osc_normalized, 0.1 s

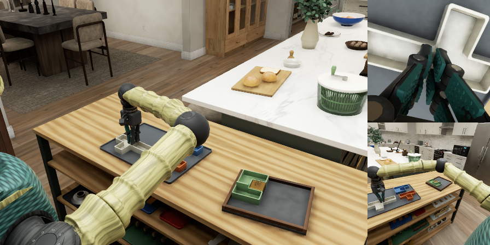R 796 147 52, 0 0 -100, 15 99 0, 6. Camera -224 -735 846, 76 45 -47, 50 -86 -2

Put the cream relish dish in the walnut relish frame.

[-0.002, -0.001, 0.025, 0.000, 0.000, 0.000, 1.00]
